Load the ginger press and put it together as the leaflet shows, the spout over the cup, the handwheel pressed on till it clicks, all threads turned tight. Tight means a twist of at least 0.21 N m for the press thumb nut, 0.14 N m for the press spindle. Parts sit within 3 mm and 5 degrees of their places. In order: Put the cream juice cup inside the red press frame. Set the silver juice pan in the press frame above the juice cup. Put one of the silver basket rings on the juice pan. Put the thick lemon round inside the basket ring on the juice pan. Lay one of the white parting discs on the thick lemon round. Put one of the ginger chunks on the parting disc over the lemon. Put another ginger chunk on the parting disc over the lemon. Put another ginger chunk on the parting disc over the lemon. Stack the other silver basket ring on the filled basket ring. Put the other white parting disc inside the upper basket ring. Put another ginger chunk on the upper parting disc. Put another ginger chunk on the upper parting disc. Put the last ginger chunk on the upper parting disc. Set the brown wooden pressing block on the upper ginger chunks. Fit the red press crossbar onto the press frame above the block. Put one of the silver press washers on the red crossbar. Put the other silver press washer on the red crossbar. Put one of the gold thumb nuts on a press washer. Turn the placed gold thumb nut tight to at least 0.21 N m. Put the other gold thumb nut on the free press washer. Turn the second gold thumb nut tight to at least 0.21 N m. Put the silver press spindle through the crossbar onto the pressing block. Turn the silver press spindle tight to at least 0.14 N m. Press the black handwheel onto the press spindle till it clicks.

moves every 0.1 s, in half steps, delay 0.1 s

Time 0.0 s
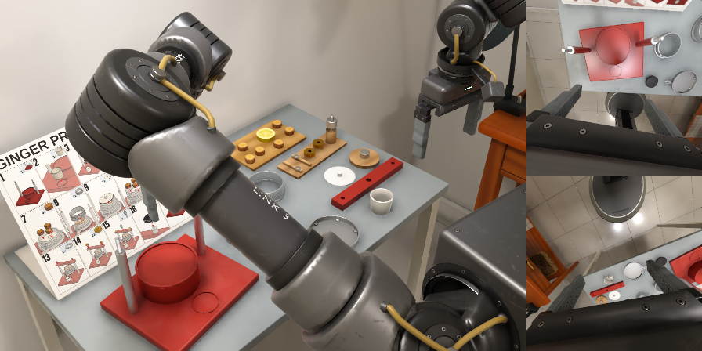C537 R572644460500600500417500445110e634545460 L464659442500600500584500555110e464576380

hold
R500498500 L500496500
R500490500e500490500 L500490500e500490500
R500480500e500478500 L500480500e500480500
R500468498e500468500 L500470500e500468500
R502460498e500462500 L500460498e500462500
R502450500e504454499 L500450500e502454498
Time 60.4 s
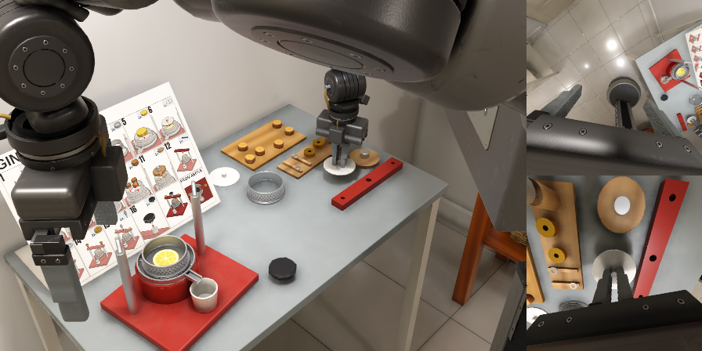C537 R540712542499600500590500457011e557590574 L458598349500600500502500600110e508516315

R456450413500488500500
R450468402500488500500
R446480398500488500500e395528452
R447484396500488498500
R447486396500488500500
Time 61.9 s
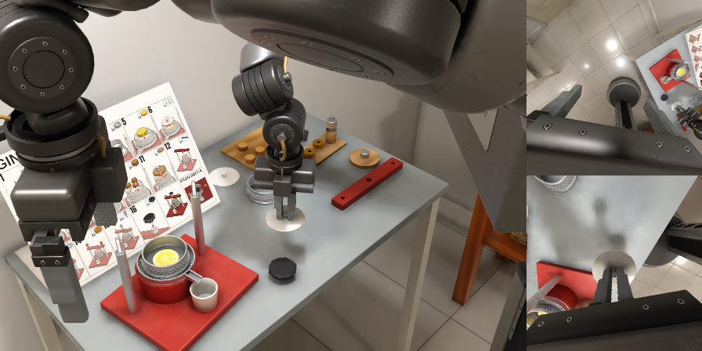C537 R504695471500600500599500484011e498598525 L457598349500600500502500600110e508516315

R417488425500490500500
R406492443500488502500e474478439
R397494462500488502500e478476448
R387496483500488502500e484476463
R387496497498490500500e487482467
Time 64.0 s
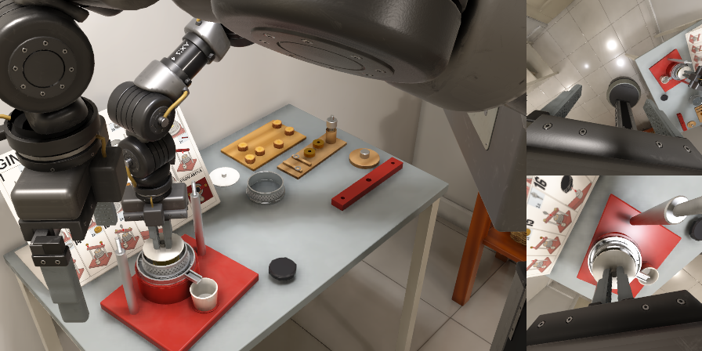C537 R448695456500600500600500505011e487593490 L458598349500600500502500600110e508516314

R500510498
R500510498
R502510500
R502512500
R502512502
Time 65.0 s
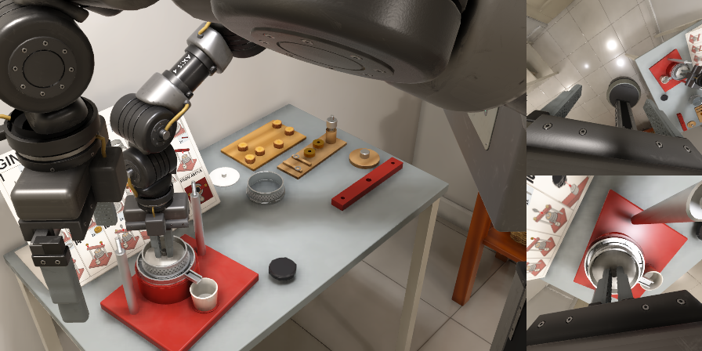C537 R448701456500600500600500505011e488597487 L458598349500600500502500600110e508516314

R500510500
R500508500
hold
R502502500500500500513
hold
hold
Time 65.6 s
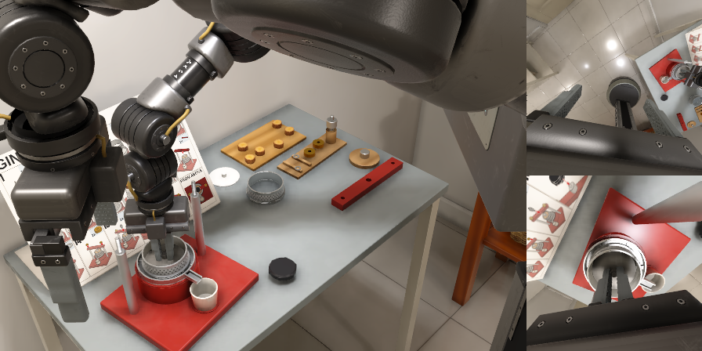C537 R448703455500600500600500505011e488599486 L458598349500600500502500600110e508516314

hold
R500500500
hold
hold
hold
hold
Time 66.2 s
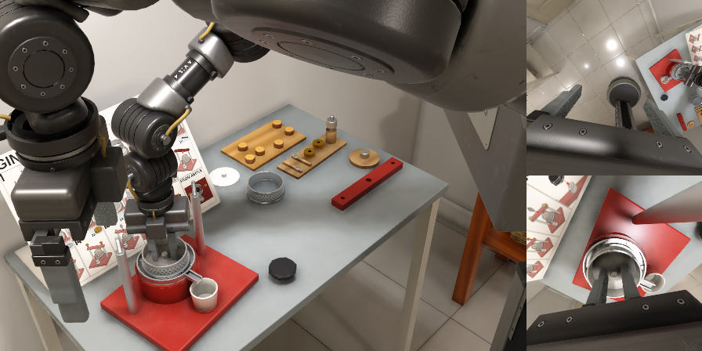C537 R448703455500600500600500505024e488599486 L458598349500600500502500600110e508516314

hold
R500480500
R500460502500502500500
R495434515500506500500
R492424535500512500500e488442549
R485434566500514500500
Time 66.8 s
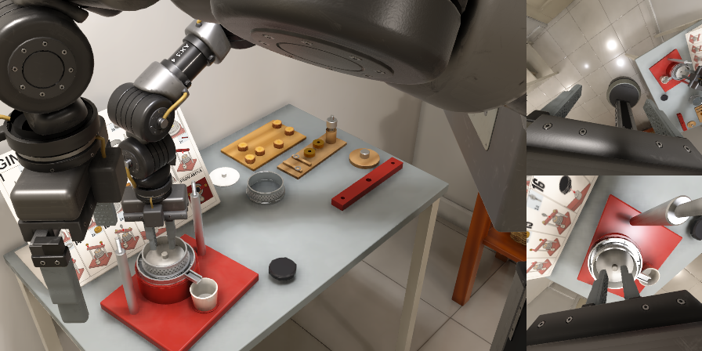C537 R447694457500600500600500503024e487594490 L457598349500600500502500600110e508516314

R482454592500516498513
R483476611500518498500
R487486613500518500500
R502494618500518500500
R517496614500518500500
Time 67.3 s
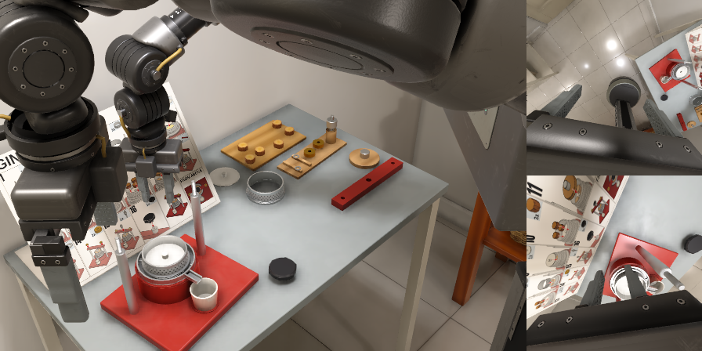C537 R444685481500600500599500488037e488586507 L457598349500600500502500600110e508516314

R534498611500518500500
R547500607500518500500e542490598
R555502605500518500500e548486597
R560504601500518500500
R562504598500518500500
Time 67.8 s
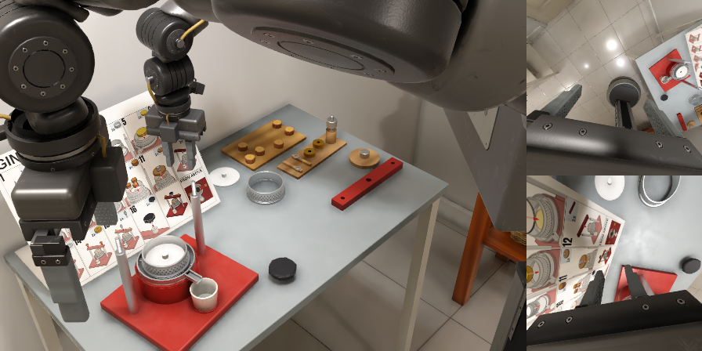C537 R454685508500600500596500473037e497584531 L458598349500600500502500600110e508516314

R562504598500518500500
R562502600500518500500
R562502600500518498500
R564504600500518498500
R562506598500516500500
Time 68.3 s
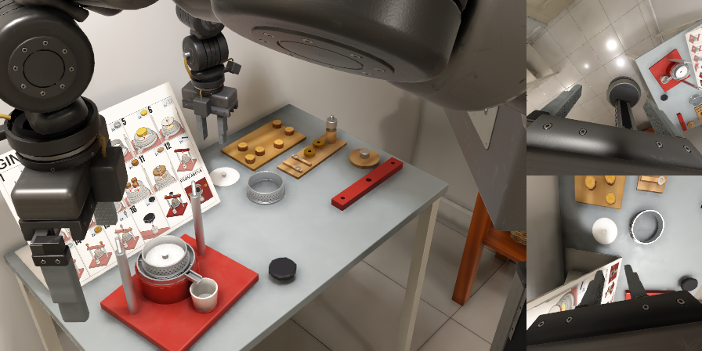C537 R469686532500600500591500459037e513583551 L458598349500600500502500600110e508516314

R561516598500518500500
R558530591500518500500e556504540
R551556580500518500500e537518522
R538578561500518500500
R524588539500516500500
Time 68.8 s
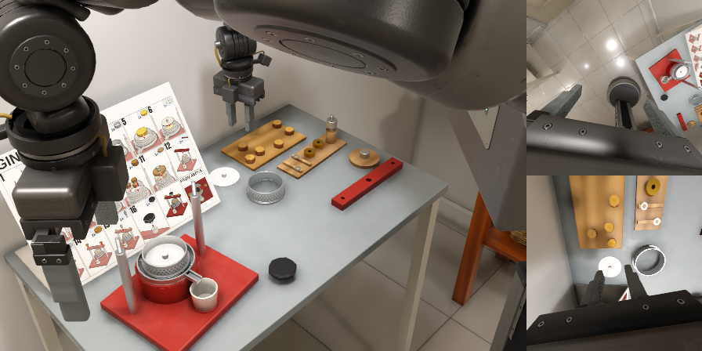C537 R483694554500600500584500446037e528584563 L458598349500600500502500600110e508516314

R513584520500512500500
R503564507
R502542500
R500522498
hold
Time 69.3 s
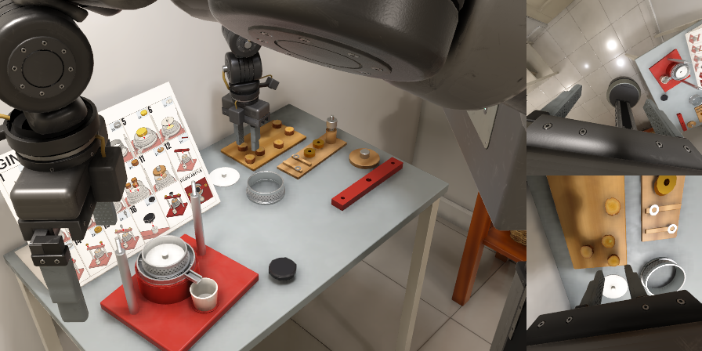C537 R485710558500600500580500440037e527594559 L457598349500600500502500600110e508516314

R500500500500502500500
hold
hold
R500512500
R502526498
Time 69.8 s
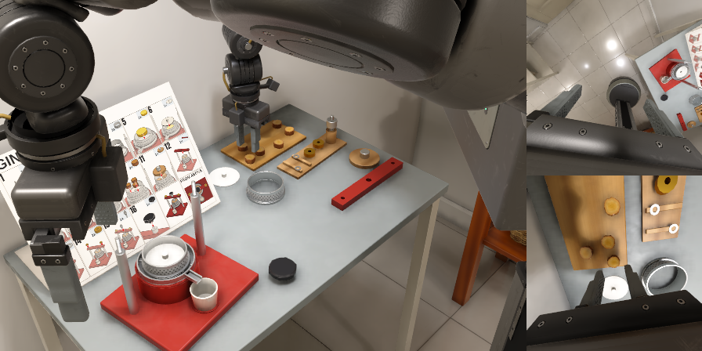C537 R485711558500600500579500439037e527595559 L458598349500600500502500600110e508516314

R502540498
R502544500
R500538500
R500526500
R500514500
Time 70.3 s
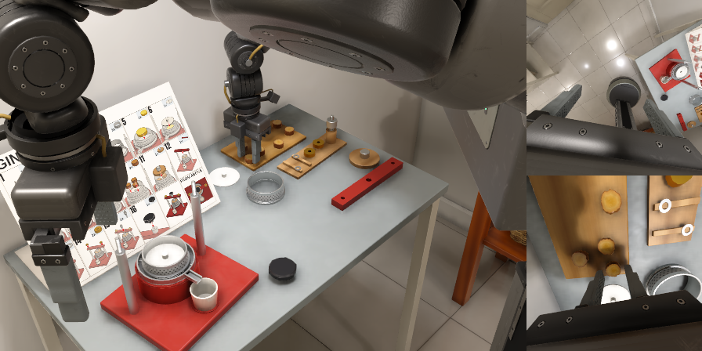C537 R485720558501600500579499439037e525602555 L457598349500600500502500600110e508516314

hold
hold
hold
R500500500500500500483
hold
hold
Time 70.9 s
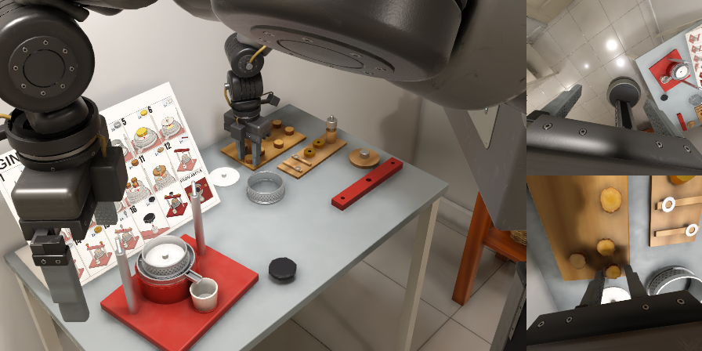C537 R485721558500600500579500439033e525603554 L458598349500600500502500600110e508516314

hold
hold
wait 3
R500480500
R500458500
R500430500500504502500
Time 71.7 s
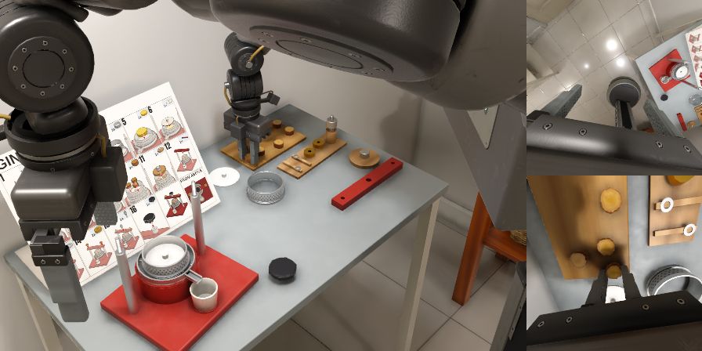C537 R485719558500600500579500439025e525603554 L457598349500600500502500600110e508516314

R500412498500508500500e518434538
R494396489500512500500
R488392476500514500500
R473404455500514500500
R460424434500512498500
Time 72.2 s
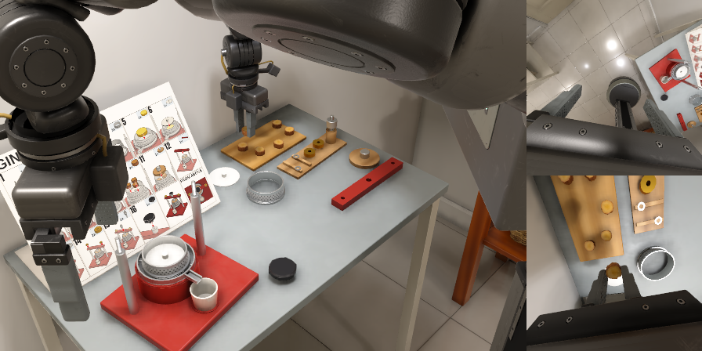C537 R484696555499600500574501433025e530588563 L458598349500600500502500600110e508516314

R448450414498512498500
R443472405500514498500
R440488399500514500500e428504445
R440494397500514500500
R440496399500512500500
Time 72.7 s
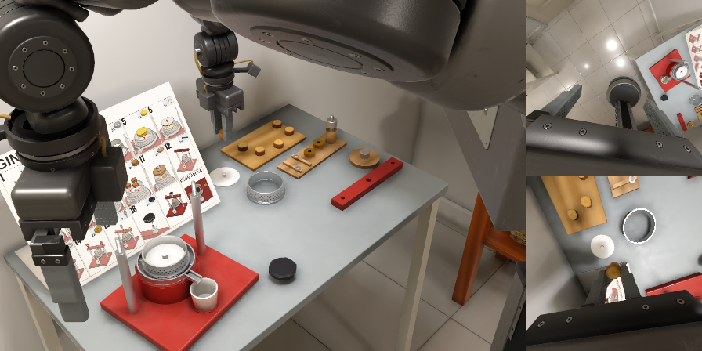C537 R471687533500600500566500425025e519584556 L457598349500600500502500600110e508516314

R440496399500512500500
R442496399500512500500
R442496399500514500500
R442496399500514500500
R445498395500514500500e447506408
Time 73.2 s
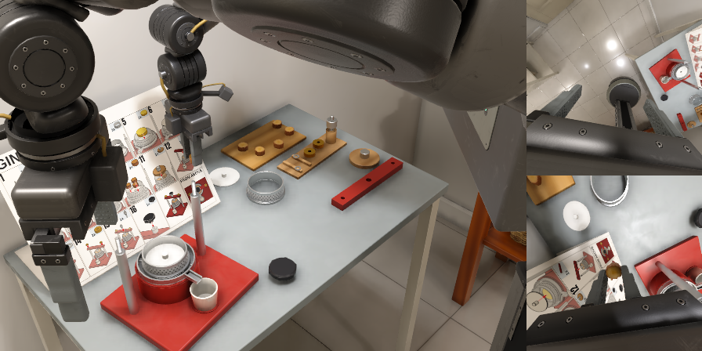C537 R456686509500600500557500418025e503587538 L458598349500600500502500600110e508516315

R453498393500512502500e451504408
R464498390500512502500
R481500387500512502500
R497504386500514500500
R513510387500514500500
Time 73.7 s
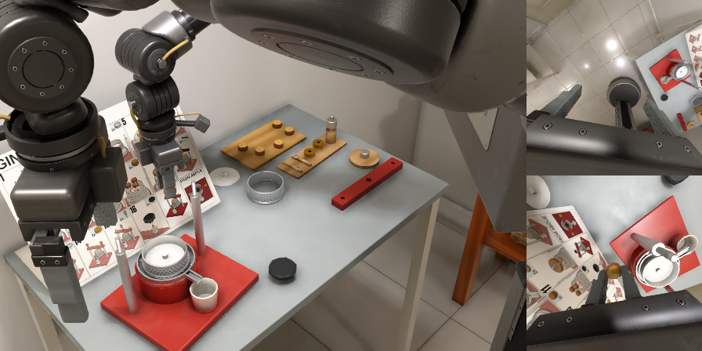C537 R447686482500600500548500412025e492590516 L457598349500600500502500600110e508516315

R523516390500514500500
R524526407500510500500
R521536424500508500500
R514538456500506500500
R506532479
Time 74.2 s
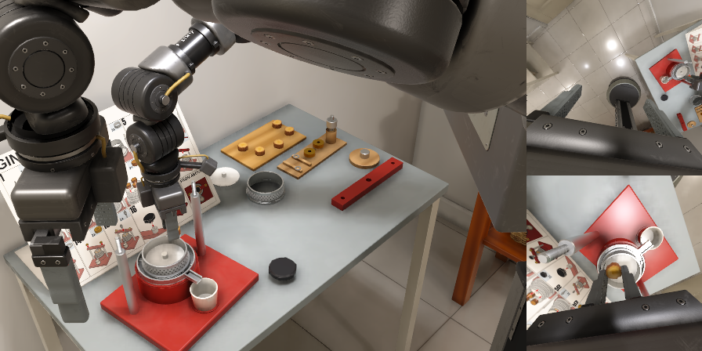C537 R452692459500600501539500408025e489596500 L458598349500600500502500600110e508516315

R501520494
hold
hold
hold
hold
R500502502
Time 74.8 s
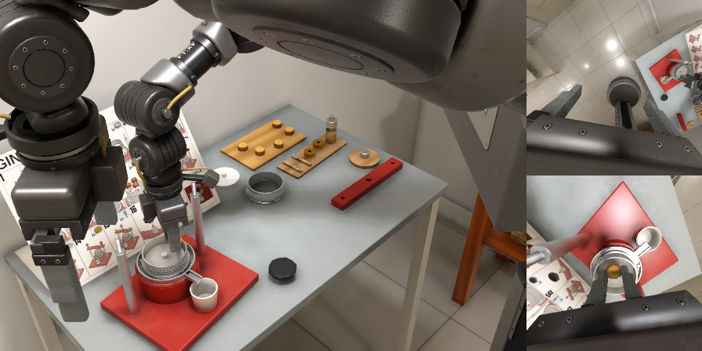C537 R452696457500600500538500408025e489599496 L458598349500600500502500600110e508516315

R499506504
R499510504
R500510502
R500510500
R500510498
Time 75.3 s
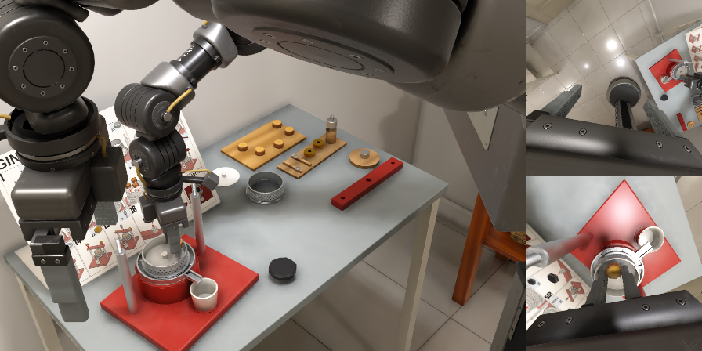C537 R452697458500600500538500408025e490600496 L458598349500600500502500600110e508516315

R500510498e501498496
R500510500
R500510500
R500512500
R500512500
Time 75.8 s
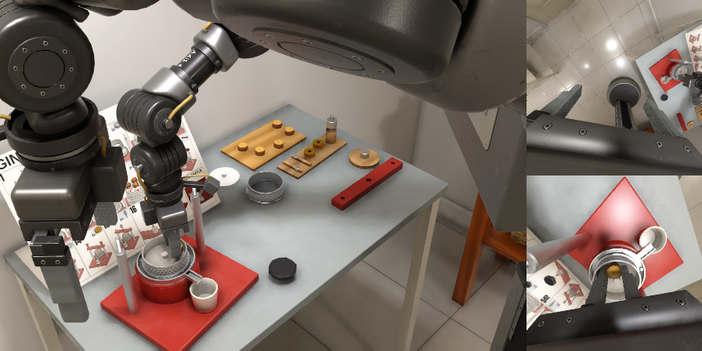C537 R452700458500600500538500408025e490601495 L458598349500600500502500600110e508516315

R500510500
R500508500
hold
R502502500500500500510
R502500500500500500504
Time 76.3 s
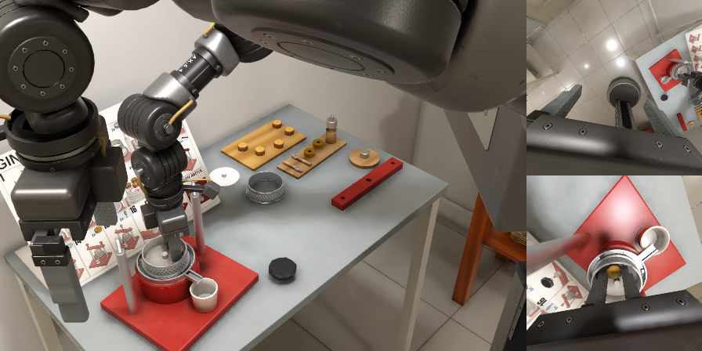C537 R452702458500600500538500408025e490602494 L458598349500600500502500600110e508516315

hold
hold
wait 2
R500482500
R499460504
R495438517
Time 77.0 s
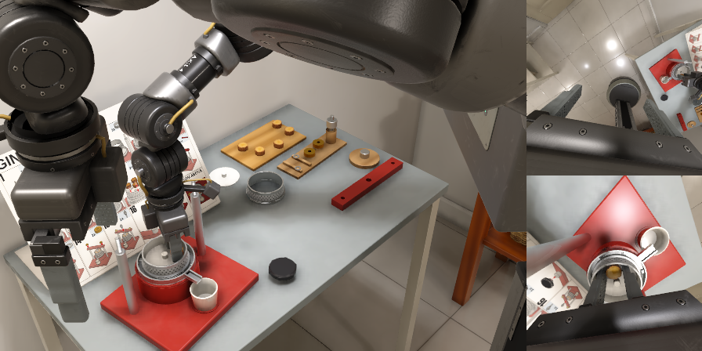C537 R452701458500600500538500408029e490602494 L458598349500600500502500600110e508516315

R494428535500498500500
R489436565500496500500
R485454591498496500508
R484476607498496500500
R489488614500496498500e517476570
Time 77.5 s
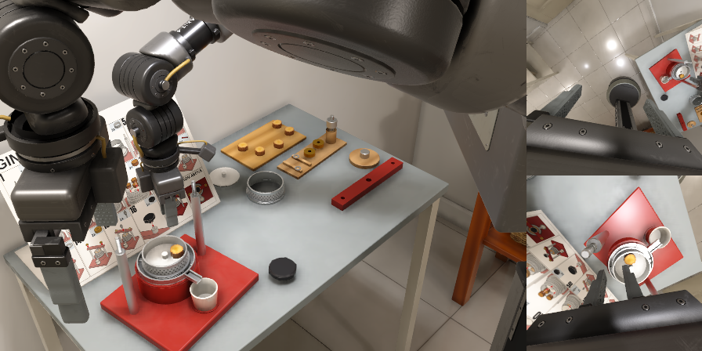C537 R450687469499600500540500408029e490593507 L458598349500600500502500600110e508516314

R501494614500494498500
R511494613
R528498608500496500500
R538498608500496500500
R551502604500496500500
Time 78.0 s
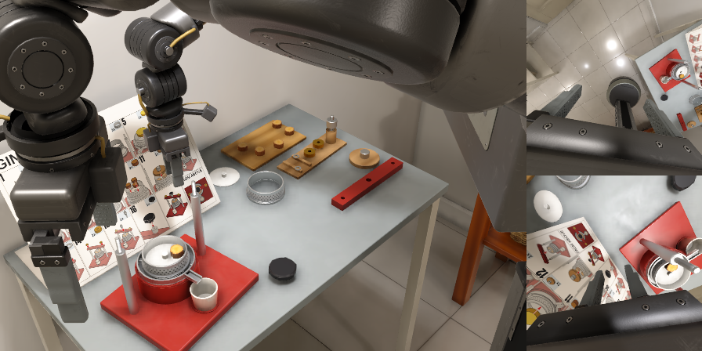C537 R451685496500600500544500410037e496589527 L457599349500600500502500600110e508516314

R556502601500496500500e556484587
R560504599500496500500
R561502598500496500500
R561504596500496500500
R561502598500496500500
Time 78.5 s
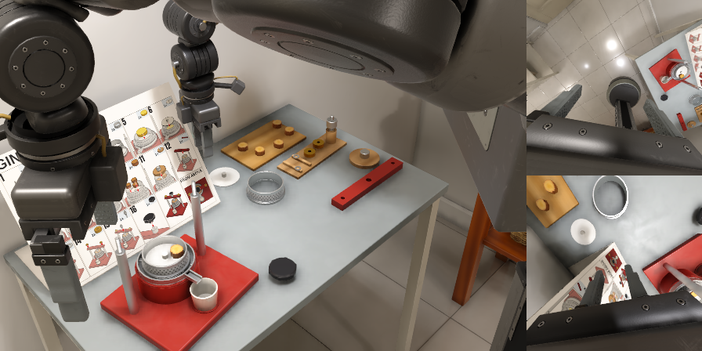C537 R464685521500600500547500412037e510586548 L458598349500600500502500600110e508516315

R561504598500496500500
R561504598500496500500
R561504598500496500500
R559504597500496500500
R559516595500496500500e559488536
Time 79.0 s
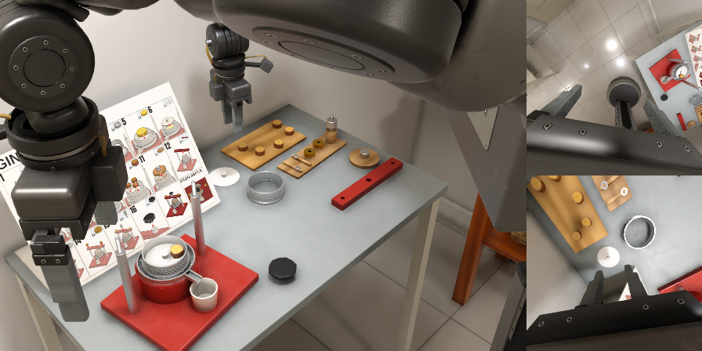C537 R479686545500600500550500413037e528584563 L458598349500600500502500600110e508516315

R554532588500496500500
R546558575502496500500
R537580559502496500500
R522588536500496500500
R511580518
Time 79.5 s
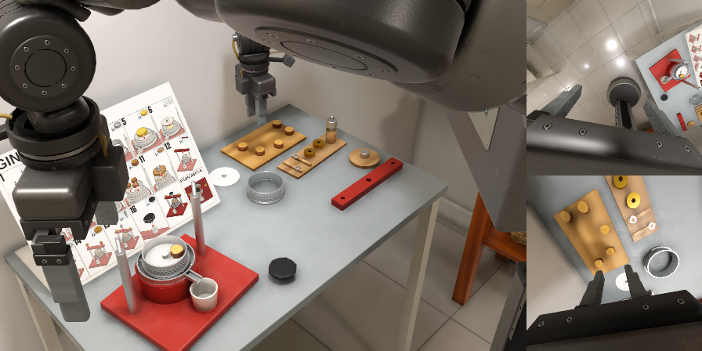C537 R492697565500600500553500415037e538586568 L458598349500600500502500600110e508516314

R503560505
R502542500
R500520498
hold
hold
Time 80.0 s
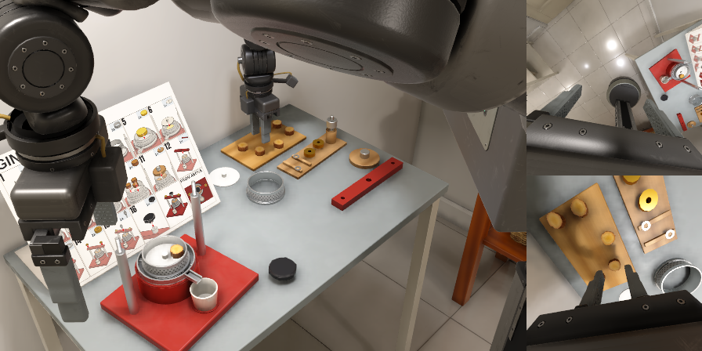C537 R493711568500600500554500416037e535595564 L457598349500600500502500600110e508516315

hold
R500500500
R500506500
R500520500
R500532500
R500542500
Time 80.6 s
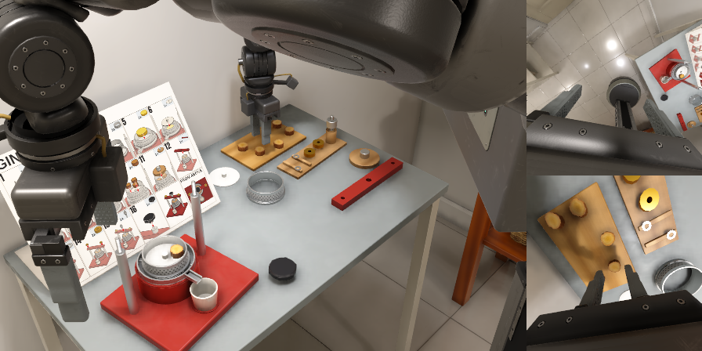C537 R493712568500600500554500416037e534596563 L458598349500600500502500600110e508516315

R500542500
R500534498
R500520500
R500508500
R500502500
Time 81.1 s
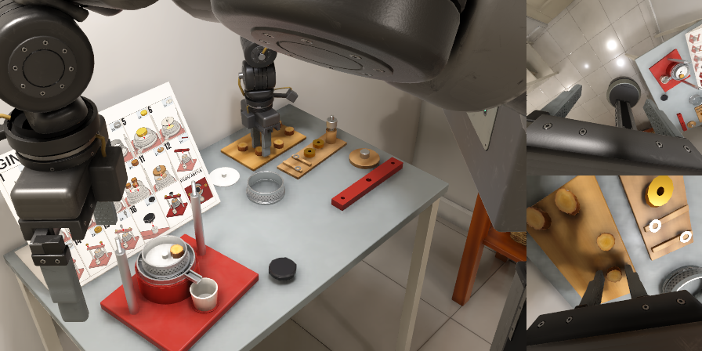C537 R493721567500600499554500416037e532603559 L457598349500600500502500600110e508516315

hold
R500500500500498500483
hold
hold
hold
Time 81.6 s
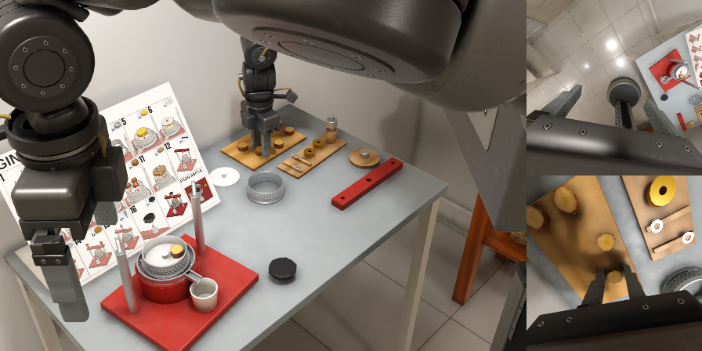C537 R493721567500600500555500416026e532603559 L458598349500600500502500600110e508516315

hold
hold
R502500500502500500495
hold
hold
R500500500
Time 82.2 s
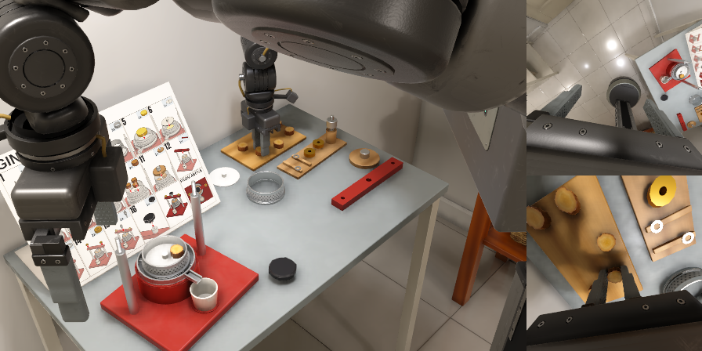C537 R493721568500600500555501416025e532603559 L458598349500600500502500600110e508516315

hold
R500496500
R500480500
R500456500
R500428498498494500500e513442531
R499406496498486500500
R492392486498482498500
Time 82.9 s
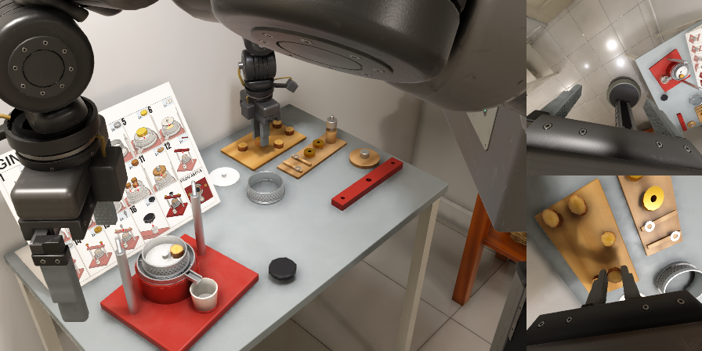C537 R493711567499600500557500418025e534597563 L457598349500600500502500600110e508516315

R482390473500480498500
R468404448500480498500
R456428428500480500500
R442456409500480500500
R436478400500480498500
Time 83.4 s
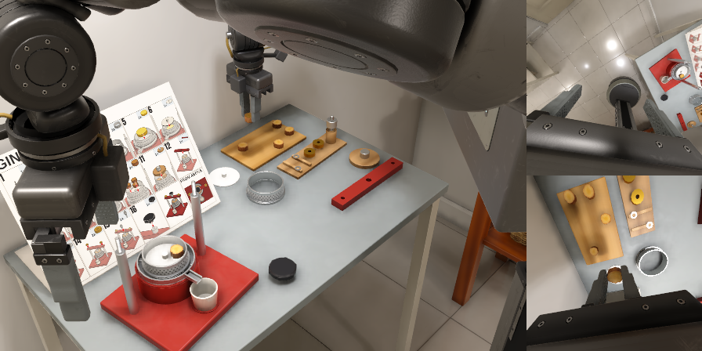C537 R486689556499600500569501428025e536583567 L458598349500600500502500600110e508516315

R435492396500480498500e420502448
R435496396500480500500
R437496396500480500500
R437496396500480500500
R437496396500480500500
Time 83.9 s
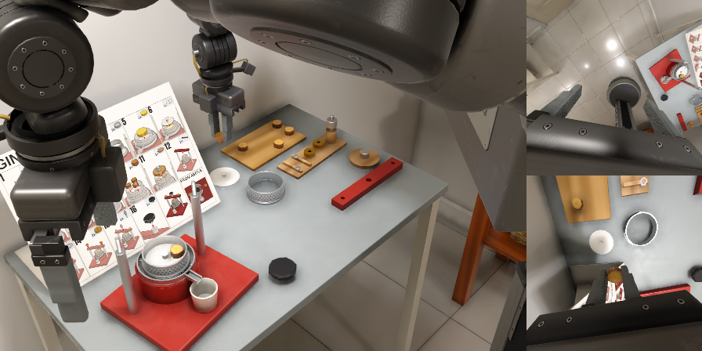C537 R470687531500600500581500441025e518584555 L457598349500600500502500600110e508516315

R436496398500480500500
R436496398500480500500e433502416
R437496396500480502500e434500410
R439498394500480502500
R443498393500480500500
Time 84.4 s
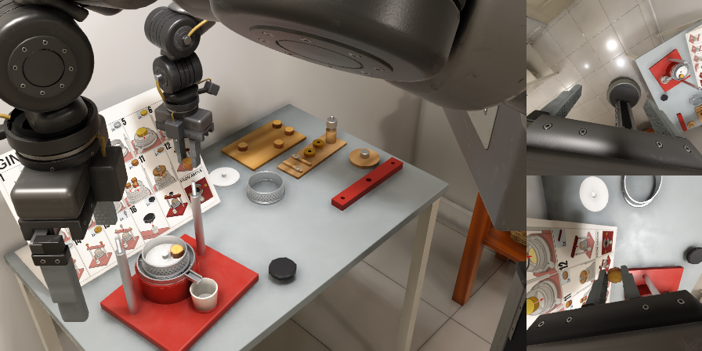C537 R454686506500600500590500456025e500585535 L457598349500600500502500600110e508516314

R452498390500480500500
R463500386500480500500
R478502381500480502500
R490504379500480502500
R502508381500480500500
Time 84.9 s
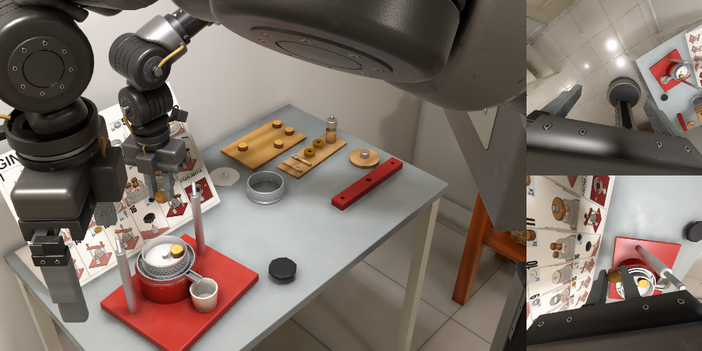C537 R445686478500600500596500472025e489587511 L457598349500600500502500600110e508516314

R512514382500480500500e485510410
R513526397500482500500e492514415
R512534415500486500500
R507536448500492500500
R504532476
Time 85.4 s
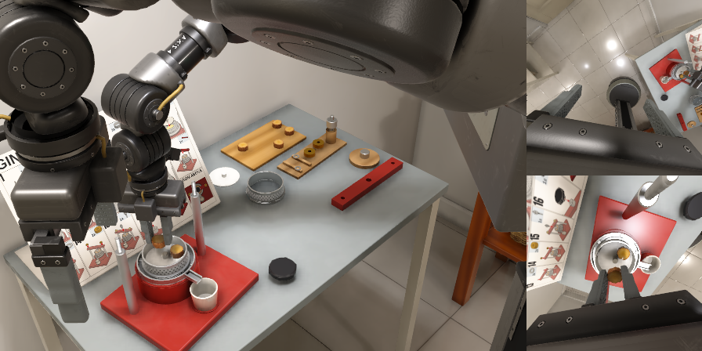C537 R447692453501600500599500486025e486591489 L458598349500600500502500600110e508516315

R501522494
hold
hold
hold
hold
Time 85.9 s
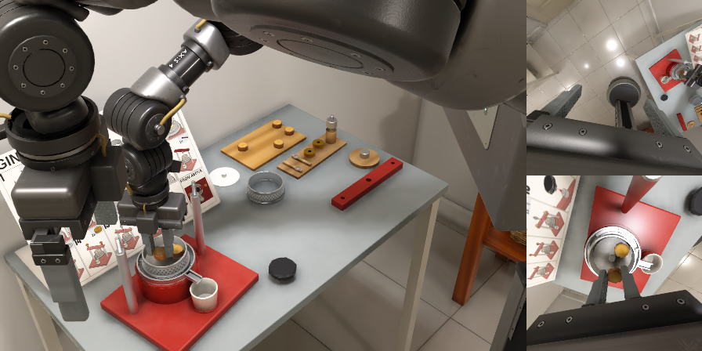C537 R447695451500600500599500486025e487595485 L458598349500600500502500600110e508516314

hold
R500504500
R500508500
R502512500
R502512500
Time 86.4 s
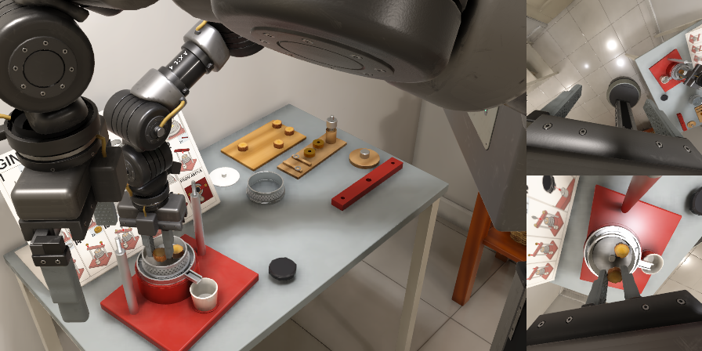C537 R447696451500600500599500486025e487595484 L458598349500600500502500600110e508516314

R500510500
R500510500
R500510500
R500512500
R500510500
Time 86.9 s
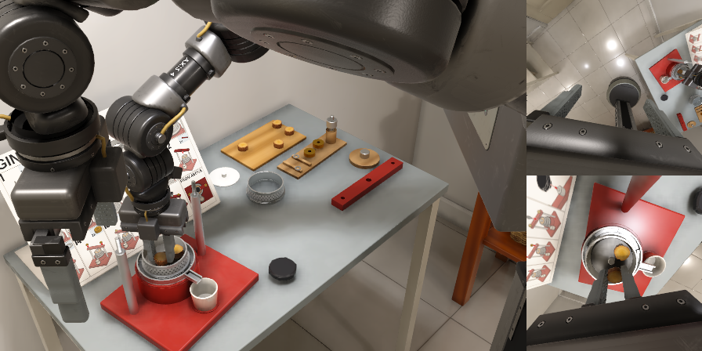C537 R447699451500600500599500486025e488597483 L458598349500600500502500600110e508516314

R500510500
R500510500
R500512500
hold
R500502500500500500510
